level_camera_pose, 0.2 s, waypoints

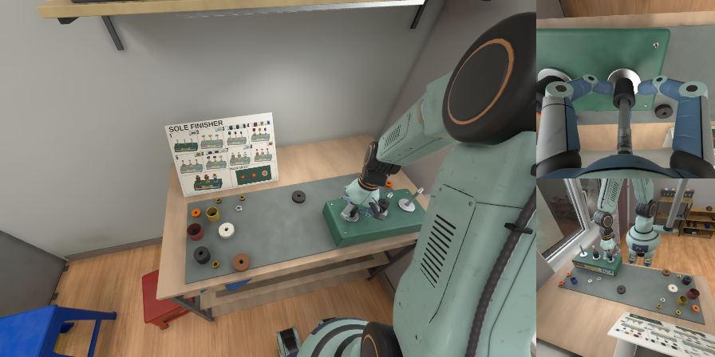R 286 611 373, -1 100 0, -94 -1 34, 38, tips 0 -28 133, 23 13 132, -24 14 133. Base. Camera 1534, 0 76 65, 100 0 0
R571653343499600500406499534038t500500500i500500500m500500500 B500500500

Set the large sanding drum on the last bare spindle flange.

R571651343i500501499
